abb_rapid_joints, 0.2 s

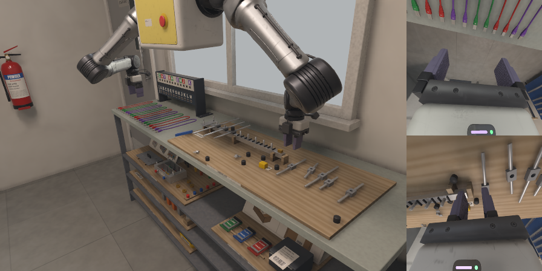R joints -11 55 -35 118 35 -74 45, 252 -328 895, 0 0 -100, -2 -100 0, 30. L joints -51 17 54 117 48 -91 -33, 39 569 991, 0 0 -100, 0 -100 0, 94. Torso joints 558. Base. Camera -559 -888 1337, 54 75 -38, 80 -60 -6
T_ROB_R: MoveAbsJ [-11.0,54.6,-34.8,117.6,35.0,-73.6,45.4], vmax, fine, tool0;
T_ROB_R: g_MoveTo 30.0;
T_ROB_L: MoveAbsJ [-51.0,17.4,54.4,117.5,47.9,-90.6,-33.4], vmax, fine, tool0;
T_ROB_L: g_MoveTo 94.0;
Set_torso [557.5];
Set_base [0.0,0.0,0.0];

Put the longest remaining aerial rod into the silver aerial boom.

T_ROB_R: MoveAbsJ [-13.4,60.1,-32.1,112.9,40.3,-65.9,40.7], vmax, fine, tool0;
Set_base [0.0,-0.1,0.0];
